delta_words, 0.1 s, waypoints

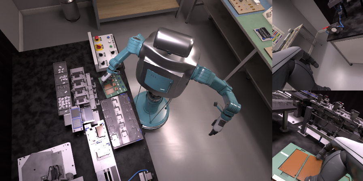R -170 1428 753, 13 94 -30, -91 0 -42, 35, tips 15 12 125, 16 80 125, 6 45 63. L 580 1171 304, 0 100 0, 44 0 90, 39, tips 15 -10 124, 15 -84 125, 6 -44 74. Base. Camera 1634, 5 89 44, 100 -6 0

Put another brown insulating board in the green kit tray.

R down 8 close 16t501507499i501492499m500499501 L right 0 tipaway 0 close 1t500500500i500501500m500500500 B500500500
